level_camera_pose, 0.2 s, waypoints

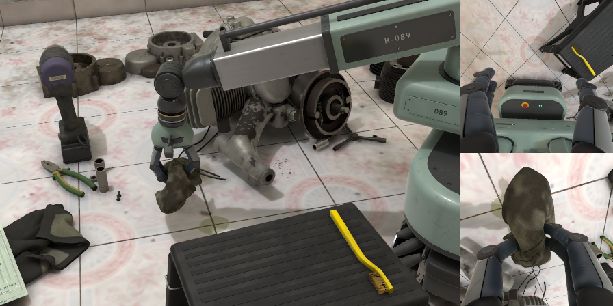R -148 769 1092, -6 100 3, -100 -6 -2, 12, tips 0 -18 143, 12 10 145, -12 10 145. L 338 370 526, 0 100 0, -85 0 53, 126, tips 0 75 145, 12 -74 147, -12 -74 147. Camera 895, -2 54 84, 100 3 0
R463692523494600503400494498012t500500500i500500500m500500500 L584592382500600500415500553126t500500500i500500500m500500500

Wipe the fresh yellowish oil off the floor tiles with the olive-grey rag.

R478689518498600501400498498000t500522490i500483492m500482492
